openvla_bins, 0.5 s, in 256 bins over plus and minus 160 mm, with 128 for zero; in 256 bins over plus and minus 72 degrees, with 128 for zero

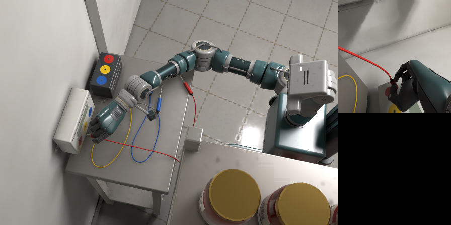R -252 84 1150, -75 53 40, -11 50 -86, 2, tips 18 34 107, 19 57 108, 6 45 62, -10 44 55, -22 42 50. Base. Camera 1211, 3 -41 -91

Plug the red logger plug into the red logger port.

113 146 138 126 136 119 0 128 128 128 128 128 128 128 128 128 128 128 128 128 128 128 128 128 128
